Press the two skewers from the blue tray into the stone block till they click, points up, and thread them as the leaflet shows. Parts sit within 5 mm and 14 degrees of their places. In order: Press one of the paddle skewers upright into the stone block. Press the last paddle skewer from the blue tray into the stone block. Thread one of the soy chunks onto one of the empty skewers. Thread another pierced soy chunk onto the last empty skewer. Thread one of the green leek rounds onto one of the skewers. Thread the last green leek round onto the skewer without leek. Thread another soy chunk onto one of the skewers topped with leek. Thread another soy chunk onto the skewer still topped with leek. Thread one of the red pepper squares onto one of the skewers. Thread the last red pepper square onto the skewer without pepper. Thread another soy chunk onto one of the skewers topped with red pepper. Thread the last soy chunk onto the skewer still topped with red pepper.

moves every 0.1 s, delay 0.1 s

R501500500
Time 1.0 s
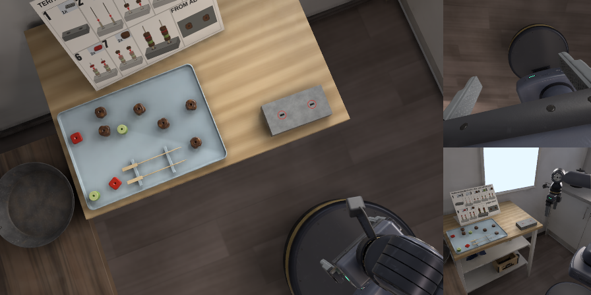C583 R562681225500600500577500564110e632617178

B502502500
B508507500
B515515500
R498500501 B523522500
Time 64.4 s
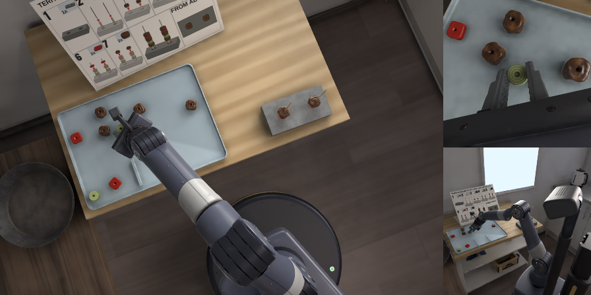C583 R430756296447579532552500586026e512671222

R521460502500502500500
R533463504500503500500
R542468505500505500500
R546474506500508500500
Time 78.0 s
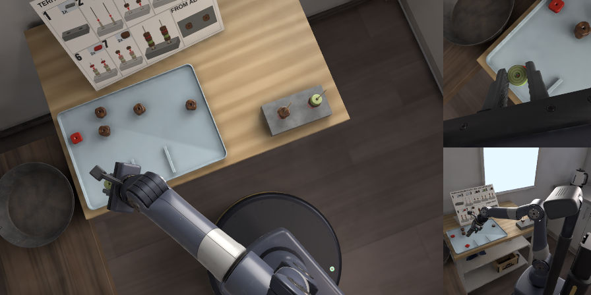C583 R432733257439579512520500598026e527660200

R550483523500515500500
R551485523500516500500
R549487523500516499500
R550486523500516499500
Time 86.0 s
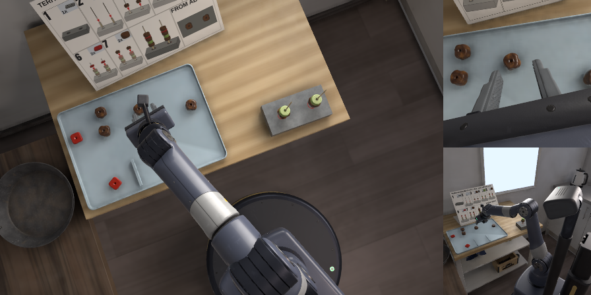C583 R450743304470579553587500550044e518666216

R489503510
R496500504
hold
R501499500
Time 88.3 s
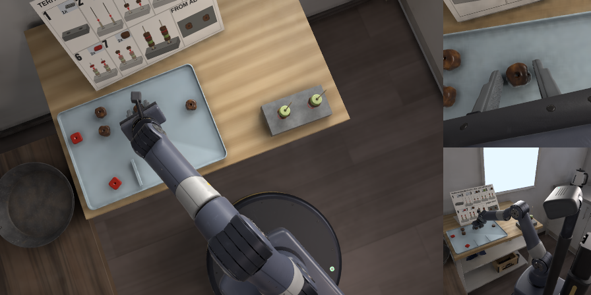C583 R442759311469579553586500550044e510673224

hold
R501499500500500501484
hold
R501499499500500500500
hold
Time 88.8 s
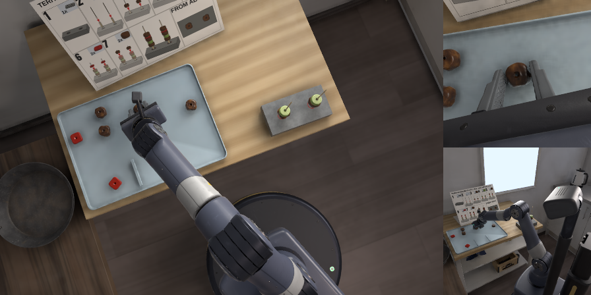C583 R443759311469579553586501550032e510673224

hold
R501499500500500500496
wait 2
R501493500
R501485500
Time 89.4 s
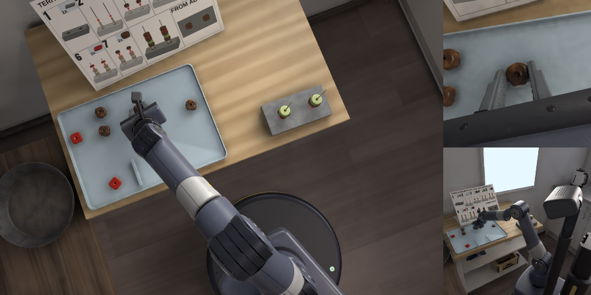C583 R443759311469579553586500550031e510673224

R503472500
R508462500
R520460500
R533461500500501500500
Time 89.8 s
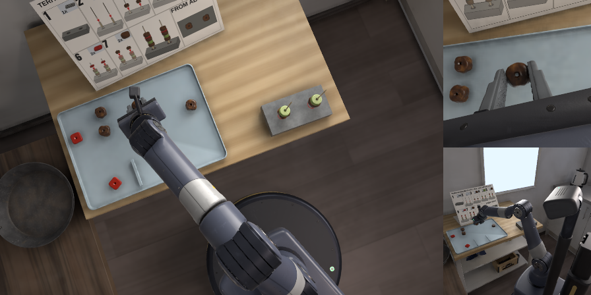C583 R444749311469579553586500550031e514670221

R542467501500502500500
R546472501500503500500
R548477501500503500500
R549480501500503499500
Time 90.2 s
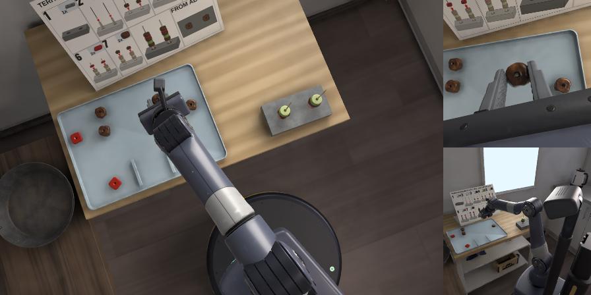C583 R463732311470579554588501548031e525663213

R550482501500503499500
R552483501500503500500
R551484500500503500500
R551484501500503500500
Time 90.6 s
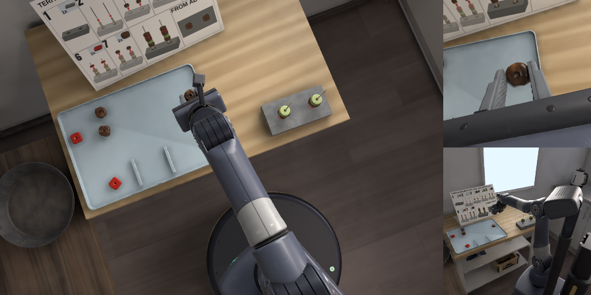C583 R486725311472579555590500544031e535660205

R551484501500503499500
R552484501500503499500
R551485501500503500500
R551485501500504500500
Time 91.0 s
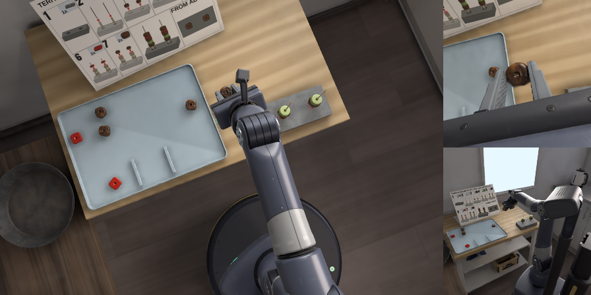C583 R508718311475579557591500540031e542658197

R551485501
R551486501500503499500
R553488502499504500500
R551490501499503500500
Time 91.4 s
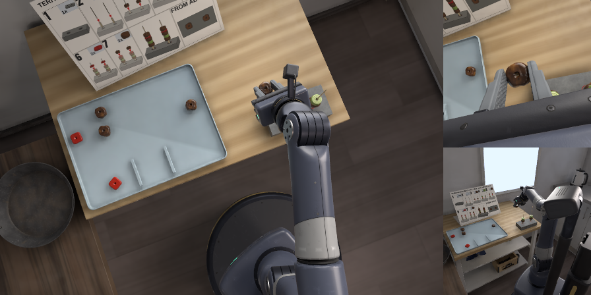C583 R528712311477579558593500537031e545657193

R552492501500503499500
R553493501
R549497501500502500500
R542500501
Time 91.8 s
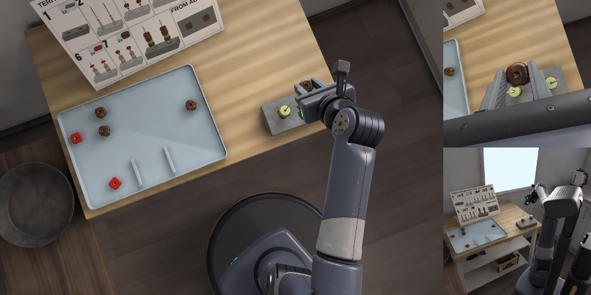C583 R554708311480579558594500533031e546658194

R531502501
R519502501
R509502500
hold
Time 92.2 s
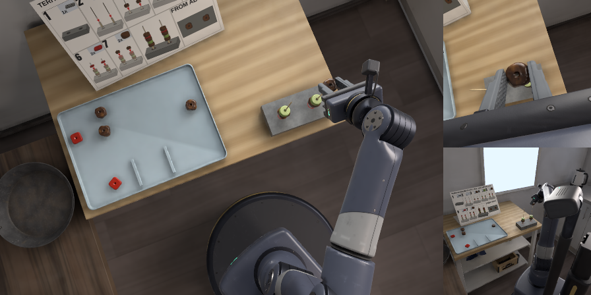C583 R566709311480579558595501532031e549658197

hold
R499499500
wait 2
R499500500
R498500500
hold
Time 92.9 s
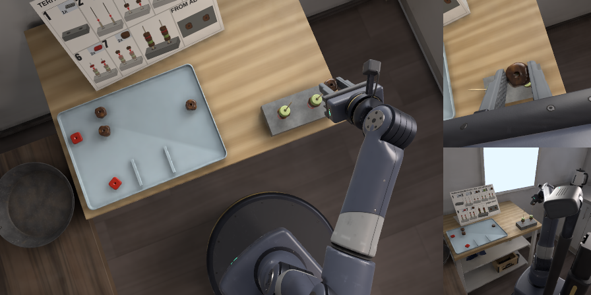C583 R566709311480579558595500532031e549658197

hold
hold
R500505499
R500510499
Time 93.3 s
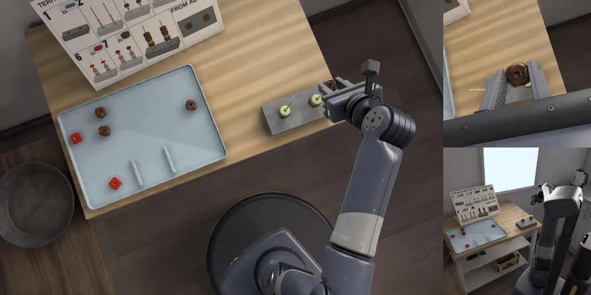C583 R565709311480579558595500532031e549658197

R500514500
R500515500
R500520500
R500525500
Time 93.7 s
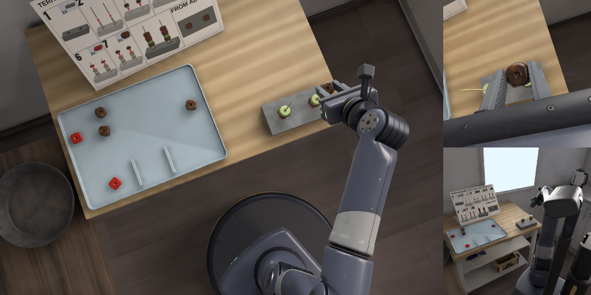C583 R565716311480579558595500532031e549658198

R500533500
R500537499
R500532499
R500522500
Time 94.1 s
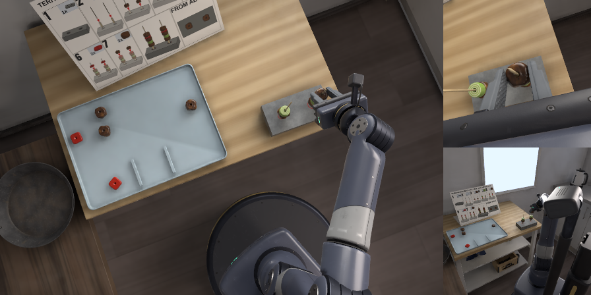C583 R565730311480579558595501532031e550658200

R500516500
R500510500
R500505499
hold
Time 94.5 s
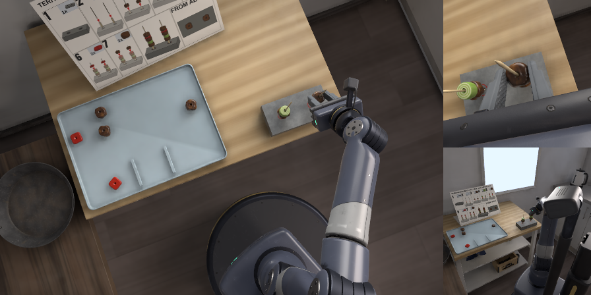C583 R565736311480579558595500532031e551659203

hold
hold
R500501500500500500515
R500501500500500500509
hold
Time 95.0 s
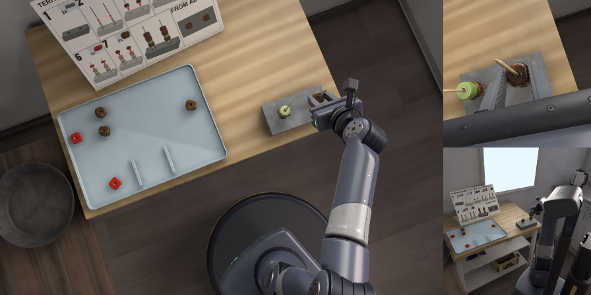C583 R565736311480579559595500532031e551659202

hold
R501496498
R502491494
R502483487
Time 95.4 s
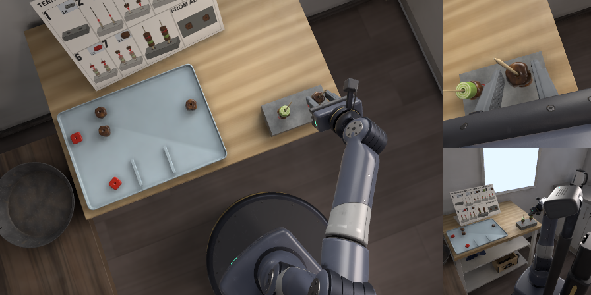C583 R566736311480579559595500532040e551659202

R501474479
R490472475
R471476475
R457483477499499500504
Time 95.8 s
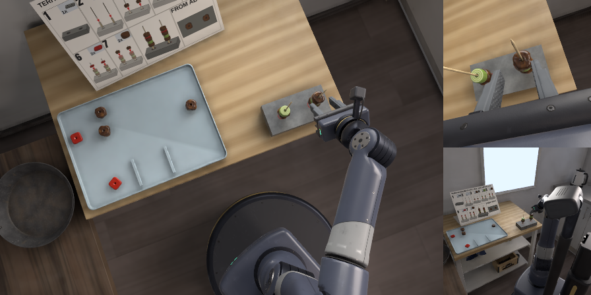C583 R564727303480578559595500532040e547657192

R450490481
R447496485500498500500
R448499488
R447500489
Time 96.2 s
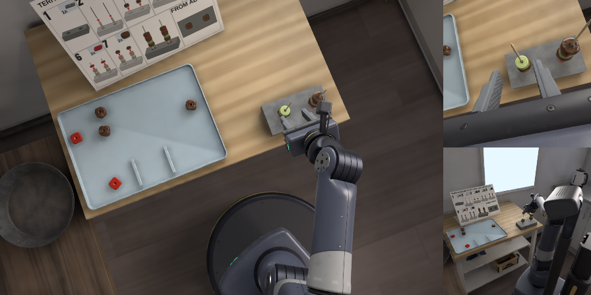C583 R543722294480579558594500533044e544658178

R446502489500498500500
R447502490
R446503491499498501500
R447503491
